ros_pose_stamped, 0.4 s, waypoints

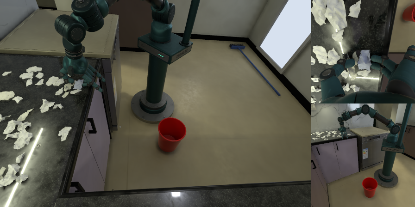R 758 124 864, 8 -9 -99, -67 73 -12, 37, tips 0 -29 128, 35 103 129, 12 26 130, -12 26 130, -35 103 129. Camera 996 715 1381, -56 -38 -73, -65 75 10
pose: {position: {x: 0.7583, y: 0.1240, z: 0.8637}, orientation: {x: -0.360, y: 0.931, z: -0.057, w: 0.020}}
gripper: {position: 0.0373}
thumb: {thumb_x: 0.0000, thumb_y: -0.0294, thumb_z: 0.1284}
index: {index_x: 0.0345, index_y: 0.1032, index_z: 0.1286}
middle: {middle_x: 0.0115, middle_y: 0.0261, middle_z: 0.1300}
ring: {ring_x: -0.0115, ring_y: 0.0261, ring_z: 0.1299}
little: {little_x: -0.0345, little_y: 0.1032, little_z: 0.1286}

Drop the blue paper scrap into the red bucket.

pose: {position: {x: 0.7583, y: 0.1240, z: 0.8637}, orientation: {x: -0.361, y: 0.931, z: -0.057, w: 0.022}}
gripper: {position: 0.0317}
thumb: {thumb_x: 0.0000, thumb_y: -0.0244, thumb_z: 0.1276}
index: {index_x: 0.0345, index_y: 0.1034, index_z: 0.1289}
middle: {middle_x: 0.0115, middle_y: 0.0225, middle_z: 0.1304}
ring: {ring_x: -0.0115, ring_y: 0.0224, ring_z: 0.1303}
little: {little_x: -0.0345, little_y: 0.1034, little_z: 0.1289}
